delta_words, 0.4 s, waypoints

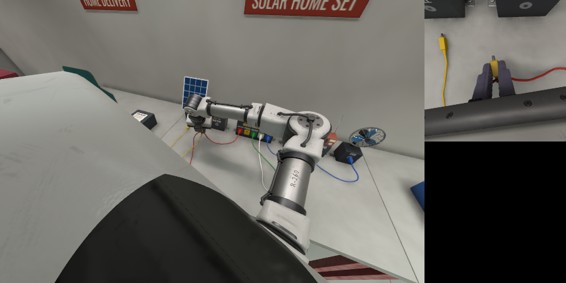R -52 483 560, 7 90 42, 99 0 -16, 11. Base. Camera 547, 0 71 70, 100 0 0

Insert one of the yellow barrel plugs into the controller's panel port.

R right 149 up 26 near 38 tipaway 4 cw 10 tipright 1 close 11 B500500500
